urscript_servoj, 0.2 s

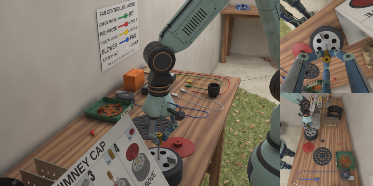R joints -34 10 121 -7 42 6, 314 217 140, 1 0 -100, 83 55 1, 15, tips 0 -15 146, 14 7 146, -14 8 146. Torso joints 277. Base. Camera 12 854 618, 45 -79 -42, -88 -48 -4
servoj([-0.5978, 0.1695, 2.1188, -0.1177, 0.7383, 0.0969])
rq_move(228)
set_thumb([0.000, -0.015, 0.146])
set_index([0.014, 0.007, 0.146])
set_middle([-0.014, 0.008, 0.146])
set_torso([0.277])
set_base([0.000, 0.000, 0.0000])

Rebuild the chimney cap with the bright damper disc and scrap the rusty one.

servoj([-0.5933, 0.2107, 2.1391, -0.1255, 0.6776, 0.1032])
rq_move(254)
set_thumb([0.000, -0.002, 0.140])
set_index([-0.004, -0.002, 0.135])
set_middle([0.005, -0.003, 0.134])
